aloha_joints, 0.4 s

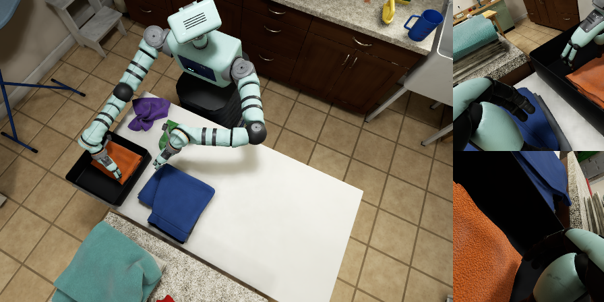R joints 77 22 -11 46 82 -91 -36, 725 -134 855, 23 -8 -97, 31 95 -1, 58, tips 12 4 105, 18 75 105, 3 75 105. L joints 96 59 -72 106 84 -66 97, 589 59 944, -3 -37 -93, -100 8 0, 45, tips 13 -10 105, 18 -68 106, 3 -68 106. Torso joints 160. Base. Camera 811 486 2014, -34 -16 -93, -45 89 1
[1.675, 1.035, -1.257, 1.846, 1.467, -1.145, 1.699, 0.56, 0.013, -0.010, 0.105, 0.018, -0.068, 0.106, 0.003, -0.068, 0.106, 1.349, 0.391, -0.185, 0.808, 1.427, -1.588, -0.623, 0.72, 0.012, 0.004, 0.105, 0.018, 0.075, 0.105, 0.003, 0.075, 0.105, 0.160, 0.000, 0.000, 0.000]

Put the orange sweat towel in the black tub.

[1.675, 1.035, -1.257, 1.845, 1.467, -1.145, 1.699, 0.56, 0.013, -0.010, 0.104, 0.018, -0.068, 0.106, 0.003, -0.068, 0.106, 1.351, 0.386, -0.184, 0.786, 1.428, -1.579, -0.653, 0.72, 0.012, 0.004, 0.105, 0.018, 0.075, 0.105, 0.003, 0.075, 0.105, 0.161, 0.000, 0.000, 0.000]
